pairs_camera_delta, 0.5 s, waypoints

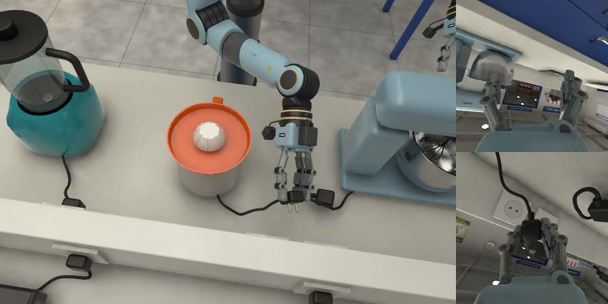R 129 89 681, -6 100 -2, 85 6 52, 35. L 619 -211 902, 1 100 5, 94 -2 33, 104. Camera 739, 5 -50 -86

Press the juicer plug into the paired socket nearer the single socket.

R: position x=-36 y=+23 z=-1 rotation rx=-10.5 ry=+23.3 rz=+0.7 grip=-16 | L: position x=+0 y=+0 z=+0
